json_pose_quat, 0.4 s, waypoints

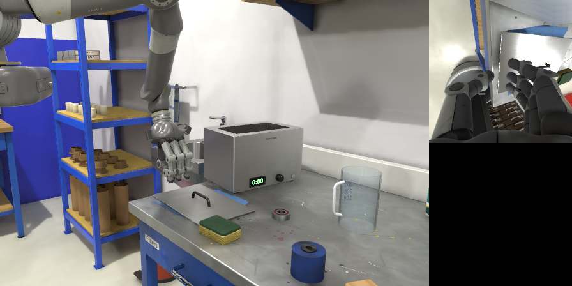R 493 154 837, 14 -35 -93, 35 -86 38, 26, tips 0 -26 176, 30 23 178, 0 24 178, -30 23 178. Camera 332 -926 1179, 26 94 -22, 96 -26 0
{"arm": {"position": [0.493, 0.154, 0.837], "rotation": [0.188, 0.963, 0.188, 0.037], "gripper": 0.026, "thumb": [0.000, -0.026, 0.176], "index": [0.030, 0.023, 0.178], "middle": [0.000, 0.024, 0.178], "ring": [-0.030, 0.023, 0.178]}}

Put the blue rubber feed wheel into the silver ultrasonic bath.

{"arm": {"position": [0.504, 0.114, 0.870], "rotation": [0.177, 0.958, 0.223, 0.026], "gripper": 0.061, "thumb": [0.000, -0.047, 0.176], "index": [0.030, 0.043, 0.178], "middle": [0.000, 0.043, 0.178], "ring": [-0.030, 0.043, 0.178]}}
